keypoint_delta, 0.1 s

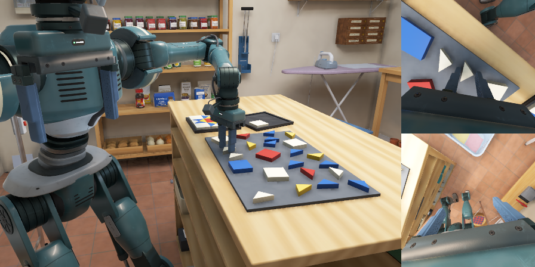R -174 123 416, 0 100 0, -54 0 -84, 110. L 75 349 877, 0 100 1, -55 0 83, 34. Base. Camera 376, -1 33 94, 100 2 0

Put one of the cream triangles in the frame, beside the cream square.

R500500500 L500500500509500487491500514 B500500500
